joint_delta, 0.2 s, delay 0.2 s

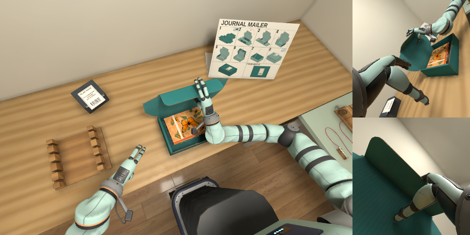R joints 58 29 -67 93 -40 -86 130, 606 -24 246, 99 8 -12, 12 1 99, 81, tips 13 -10 103, 17 87 105, 4 89 105. L joints 89 107 -106 129 10 7 72, 430 271 191, 30 -30 -91, -64 64 -42, 81, tips 13 11 103, 18 -89 104, 4 -90 105. Torso joints 246. Base. Camera 341 211 774, 31 -21 -93, -36 -93 9

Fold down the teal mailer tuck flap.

R505547545650653479367500t500500500i500501500m500500500 L499501501501501499499500t500500500i500500500m500501500 B500500500
